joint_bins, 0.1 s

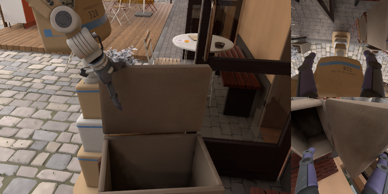R joints -16 118 -27 103 -15 39 32, 174 -467 1118, 32 48 -82, -10 88 47, 126, tips 0 -75 146, 0 104 128. L joints 144 -16 -130 37 42 117 4, 144 8 1485, 8 4 -100, 11 -99 -3, 126, tips 0 75 146, 0 -74 147. Torso joints 667. Camera 370 -1185 1512, -13 86 -50, 99 17 2

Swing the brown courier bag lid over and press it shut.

131 133 125 131 131 130 131 199 128 133 128 128 147 126 128 128 128 128 127 128 127 255 128 128 128 128 128 128 127
